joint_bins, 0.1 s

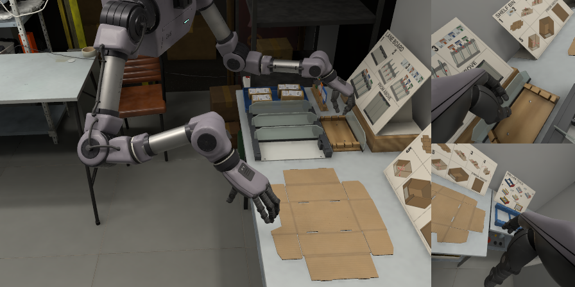R joints -2 40 120 31 -75 19, 467 -407 270, 0 0 -100, 100 0 0, 96, tips 15 -12 123, 26 105 124, 5 106 125, -16 106 122, -40 102 103. L joints 17 14 76 17 -52 -3, 594 379 120, 8 -2 -100, -100 -2 -8, 13, tips 15 -33 124, 22 -61 126, 5 -61 125, -12 -61 122, -31 -62 109. Torso joints 612. Base. Camera 685 -1134 1016, -32 74 -59, 93 38 -2

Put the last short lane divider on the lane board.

128 128 128 128 128 128 255 128 128 128 128 128 128 128 128 128 128 128 128 128 128 128 139 125 107 108 135 152 37 128 128 128 128 128 128 128 128 128 128 128 128 128 128 128 128 128 128 128
